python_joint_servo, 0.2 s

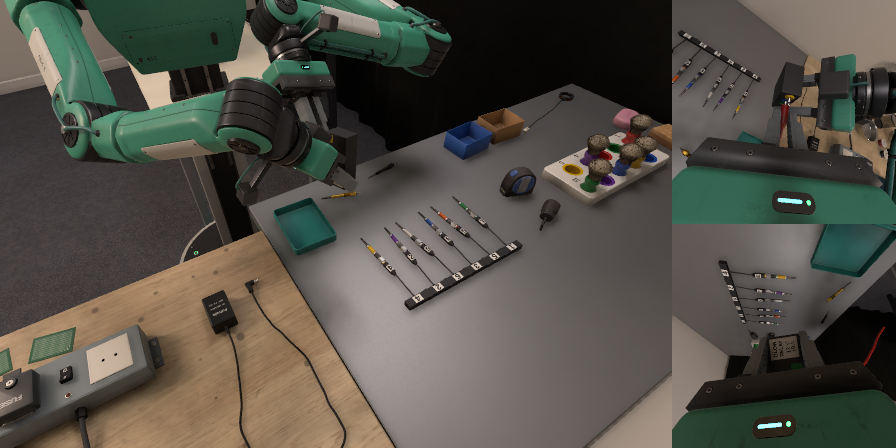R joints 64 -11 -43 58 -111 90 113, 645 206 223, -18 59 -78, -88 -45 -13, 43. L joints 60 43 -59 130 -152 101 97, 583 195 274, 75 10 -65, 39 -86 32, 10. Torso joints 769. Camera 1120 52 630, -66 21 -72, 32 95 -2
right.servo_j([1.108, -0.187, -0.753, 1.010, -1.931, 1.578, 1.968])
right.gripper.move(0.043)
left.servo_j([1.042, 0.749, -1.026, 2.277, -2.652, 1.765, 1.691])
left.gripper.move(0.010)
torso.move(0.769)

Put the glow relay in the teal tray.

right.servo_j([1.105, -0.185, -0.754, 1.022, -1.930, 1.579, 1.964])
right.gripper.move(0.034)
left.servo_j([1.042, 0.751, -1.028, 2.272, -2.659, 1.759, 1.690])
left.gripper.move(0.000)
